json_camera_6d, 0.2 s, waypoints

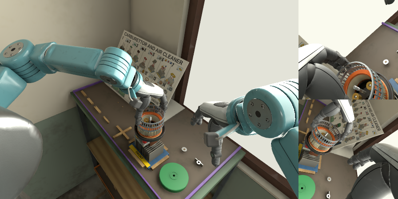R 133 94 448, -4 77 64, -16 -64 75, 96, tips 15 -12 123, 23 106 124, 6 106 125. L 4 47 592, -3 78 62, -77 37 -51, 83, tips 16 2 125, 24 -96 126, 6 -97 126. Base. Camera 620, 4 -77 -64
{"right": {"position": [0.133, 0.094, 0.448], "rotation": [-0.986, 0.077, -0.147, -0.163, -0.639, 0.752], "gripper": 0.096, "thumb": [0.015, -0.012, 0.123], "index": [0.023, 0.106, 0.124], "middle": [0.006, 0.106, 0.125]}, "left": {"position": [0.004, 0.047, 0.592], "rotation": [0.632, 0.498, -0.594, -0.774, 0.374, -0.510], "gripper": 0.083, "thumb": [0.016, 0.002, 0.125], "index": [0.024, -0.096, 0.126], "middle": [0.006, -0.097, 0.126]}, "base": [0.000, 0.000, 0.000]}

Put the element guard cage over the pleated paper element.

{"right": {"position": [0.133, 0.094, 0.448], "rotation": [-0.986, 0.078, -0.148, -0.163, -0.639, 0.752], "gripper": 0.096, "thumb": [0.016, -0.013, 0.123], "index": [0.023, 0.106, 0.125], "middle": [0.006, 0.106, 0.125]}, "left": {"position": [0.003, 0.055, 0.599], "rotation": [0.632, 0.498, -0.594, -0.775, 0.374, -0.510], "gripper": 0.068, "thumb": [0.016, -0.009, 0.126], "index": [0.024, -0.090, 0.127], "middle": [0.006, -0.090, 0.126]}, "base": [0.000, 0.000, 0.000]}
